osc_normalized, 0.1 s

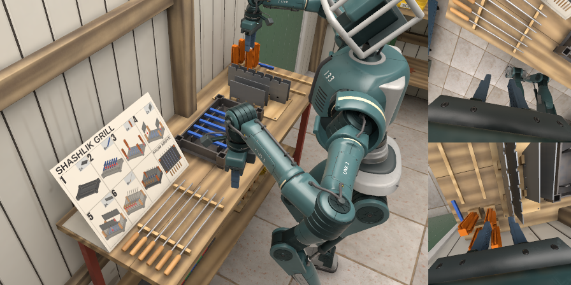R 450 -433 182, 2 8 -100, 23 97 8, 37. L 312 362 222, 0 0 -100, 2 -100 0, 37. Base. Camera 161 1125 1041, 20 -72 -67, -96 -28 0

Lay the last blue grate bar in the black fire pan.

[-0.015, -0.184, 0.001, 0.014, -0.010, 0.004, 0.32, 0.000, 0.000, 0.000, 0.000, 0.000, 0.000, 0.32, 0.000, 0.000, 0.000]
